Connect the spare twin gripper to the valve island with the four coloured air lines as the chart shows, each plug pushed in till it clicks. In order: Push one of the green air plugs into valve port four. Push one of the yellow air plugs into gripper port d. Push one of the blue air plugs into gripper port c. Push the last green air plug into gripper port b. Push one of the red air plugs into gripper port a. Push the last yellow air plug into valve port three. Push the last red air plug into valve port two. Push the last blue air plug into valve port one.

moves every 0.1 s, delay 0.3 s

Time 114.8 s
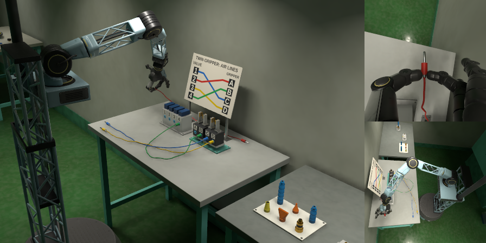C525 R450737907485591538568481571008t500482659i530595676m500513660r470595676e452607787

R480445493496500498500
R480445494496499498500
R479445494
R480445494498499500500e483466485
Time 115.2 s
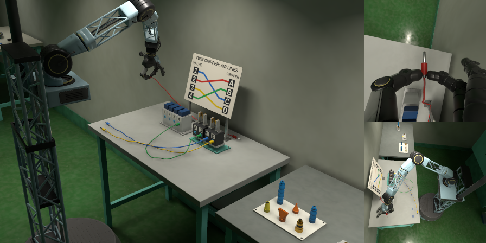C525 R442715904490594533568482571008t500482659i530595676m500513660r470595676e443584786

R481445493e485469483
R480445493e486472481
R480445493499499502500
R480445494500499503500
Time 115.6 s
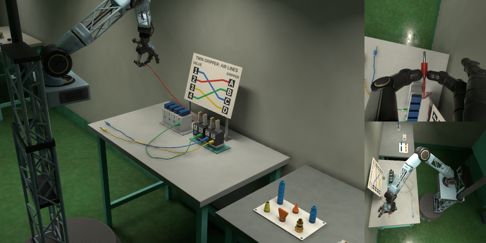C525 R434692901492595530567483572008t500482659i530595676m500513660r470595676e434567781

R481444494502499504500
R480444493503498505500
R480445493503498507500e497485473
R481445493504498508500e502490472
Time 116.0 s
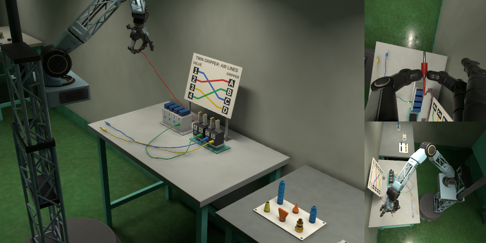C525 R426670898490595530567484573008t500482659i530595676m500513660r470595676e427555773

R481445494506498509500
R481445493508497511500
R480445493509497512500
R482446494510497514500e516506468
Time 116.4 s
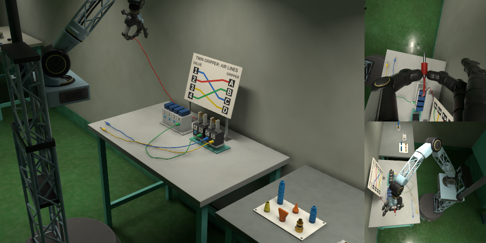C525 R417647895483592534567485573008t500482659i530595676m500513660r470595676e424548762

R483447494511496515500e521512469
R484451494511496515500e524517471
R485454495511497515500e525519474
R486459496511497515500
